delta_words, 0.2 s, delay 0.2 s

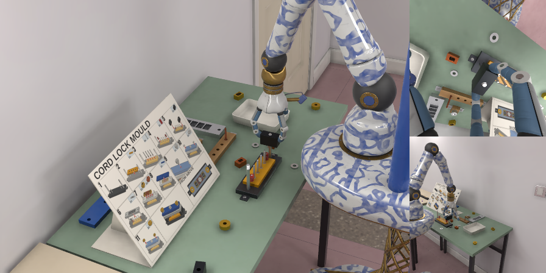R 149 1108 1583, -2 100 -5, -47 -5 -88, 106, tips 0 -111 126, 34 13 148, -33 14 148. Base. Camera 1209, -3 57 82, 100 5 0

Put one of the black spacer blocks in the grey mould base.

R down 38 tipaway 0 close 15t500499500i478497494m520497494 B500500500
